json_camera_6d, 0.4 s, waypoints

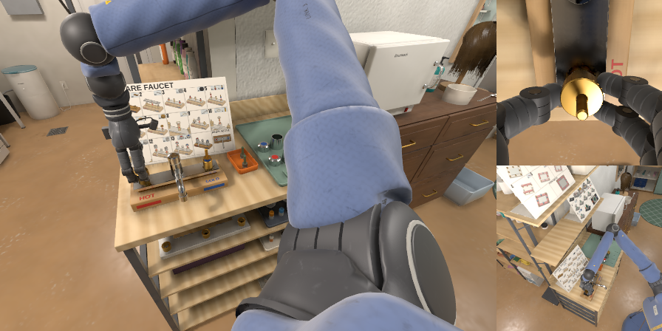R -326 17 664, 0 79 61, 31 58 -76, 29, tips 0 -26 176, 15 26 178, -15 24 178. Base. Head -56 37. Camera 521, 0 -79 -61
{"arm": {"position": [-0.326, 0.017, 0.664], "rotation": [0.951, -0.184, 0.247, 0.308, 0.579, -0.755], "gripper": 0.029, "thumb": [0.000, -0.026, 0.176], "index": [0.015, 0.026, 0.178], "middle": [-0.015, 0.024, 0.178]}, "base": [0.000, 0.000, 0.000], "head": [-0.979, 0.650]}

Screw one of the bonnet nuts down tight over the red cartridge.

{"arm": {"position": [-0.324, 0.015, 0.665], "rotation": [0.930, 0.227, -0.288, -0.367, 0.562, -0.741], "gripper": 0.014, "thumb": [0.000, 0.007, 0.161], "index": [0.015, 0.000, 0.168], "middle": [-0.015, 0.000, 0.168]}, "base": [0.000, 0.000, 0.000], "head": [-0.978, 0.650]}
